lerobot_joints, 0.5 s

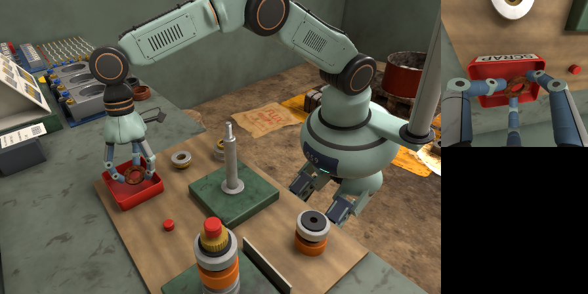R joints 12 38 57 13 71 -76, 625 -85 921, 10 16 -98, 49 85 19, 43, tips 0 -23 134, 29 13 150, -30 14 150. Torso joints 156. Base. Camera 734 474 1365, -43 -68 -60, -81 58 -7
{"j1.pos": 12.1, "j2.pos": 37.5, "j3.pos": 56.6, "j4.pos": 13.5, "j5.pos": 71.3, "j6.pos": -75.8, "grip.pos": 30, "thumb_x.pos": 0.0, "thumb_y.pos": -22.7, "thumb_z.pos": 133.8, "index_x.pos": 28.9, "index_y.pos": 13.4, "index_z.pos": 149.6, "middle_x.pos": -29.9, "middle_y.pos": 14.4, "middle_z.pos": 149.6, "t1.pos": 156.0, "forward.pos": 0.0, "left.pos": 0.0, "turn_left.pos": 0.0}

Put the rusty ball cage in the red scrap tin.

{"j1.pos": 11.8, "j2.pos": 38.7, "j3.pos": 59.1, "j4.pos": 13.8, "j5.pos": 67.7, "j6.pos": -76.5, "grip.pos": 19, "thumb_x.pos": 0.0, "thumb_y.pos": -20.2, "thumb_z.pos": 132.7, "index_x.pos": 12.9, "index_y.pos": 7.2, "index_z.pos": 144.9, "middle_x.pos": -13.6, "middle_y.pos": 8.3, "middle_z.pos": 145.1, "t1.pos": 156.1, "forward.pos": 0.0, "left.pos": 0.1, "turn_left.pos": 0.0}
